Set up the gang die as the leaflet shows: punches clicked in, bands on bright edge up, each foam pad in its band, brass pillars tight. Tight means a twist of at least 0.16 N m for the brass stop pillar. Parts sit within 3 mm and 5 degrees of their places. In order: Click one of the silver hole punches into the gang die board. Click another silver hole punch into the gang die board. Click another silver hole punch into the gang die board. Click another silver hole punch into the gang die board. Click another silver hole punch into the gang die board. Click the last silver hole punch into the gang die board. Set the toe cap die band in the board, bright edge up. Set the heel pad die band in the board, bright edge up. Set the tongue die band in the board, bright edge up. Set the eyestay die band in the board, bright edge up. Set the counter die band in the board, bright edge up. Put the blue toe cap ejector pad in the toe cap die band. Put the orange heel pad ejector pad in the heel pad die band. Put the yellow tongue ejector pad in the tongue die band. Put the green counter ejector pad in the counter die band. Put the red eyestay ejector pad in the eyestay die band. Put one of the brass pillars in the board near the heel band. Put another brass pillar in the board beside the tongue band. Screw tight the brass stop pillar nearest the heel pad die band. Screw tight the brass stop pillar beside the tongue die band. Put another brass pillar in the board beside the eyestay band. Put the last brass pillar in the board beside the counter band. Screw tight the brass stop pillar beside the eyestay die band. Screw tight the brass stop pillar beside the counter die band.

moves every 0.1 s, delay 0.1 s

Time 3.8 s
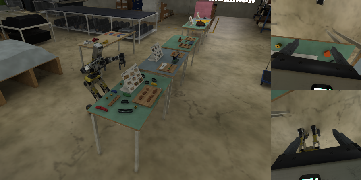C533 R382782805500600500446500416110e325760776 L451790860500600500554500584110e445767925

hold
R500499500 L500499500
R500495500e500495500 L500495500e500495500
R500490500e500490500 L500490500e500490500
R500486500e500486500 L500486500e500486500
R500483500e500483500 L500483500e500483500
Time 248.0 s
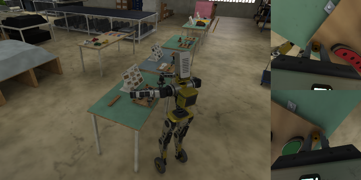C533 R593821758500600500595500530027e649746716 L547821664500600499502501600026e500748613

R500500500500523500500 L500500500500523500500
R500500500500544500500 L500500500500544500500
R500500500500554500500 L500500500500554500500e499493503
R500500500500555500500 L500500500500555499500
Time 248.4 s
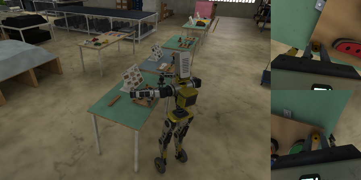C533 R593821758500600501599500486027e649746716 L547821664499600500544501590026e500746614

R500500500500555500500 L500500500500556499500e499490504
R500500500500556500500 L500500500500556499500
R500500500500556500500 L501500500499555499500
R500500500500555500500 L501500500499555499500
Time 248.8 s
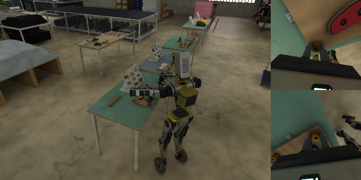C533 R593821758500600500556500417027e648746716 L547821664499600500596501527026e500743616

R500500500500555500500 L501500500499556499500
R500500500500556501500e500497501 L501500500499556499500e500491505
R500500500500556501500 L501500500499556499500
R500500500500555500500 L501500500499556499500
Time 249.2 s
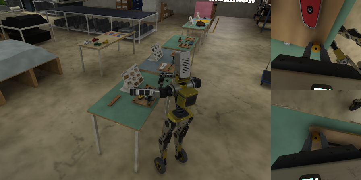C533 R593821758501600500477500403027e648745716 L547821664500600500585500447026e499740617

R500500500500555500500 L501500500498556499500
R500500500500555500500 L501500500498555499500e501492507
R500500499500556500500 L501500500498555499500
R500500499500556500500 L501500499498556499500
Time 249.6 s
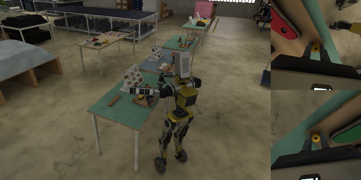C533 R593821758501600500413500452027e648745716 L547821664500600500517500402026e500737619

R500500499500555500500 L501500499498556499500e501492506
R500500499500555500500 L501500499498556500500
R500500499500555500500 L501500499498556500500
R500500499500555500500 L501500499498556500500e502491508
